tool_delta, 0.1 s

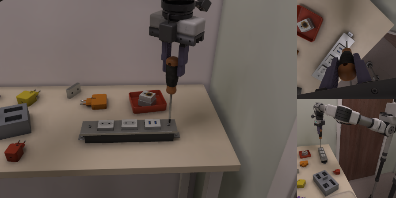R 63 275 579, 1 100 1, 81 0 -58, 28. Base. Camera 474, 1 53 85, 100 -2 0

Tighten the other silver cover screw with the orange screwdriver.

R499498500501500438490 B500500500
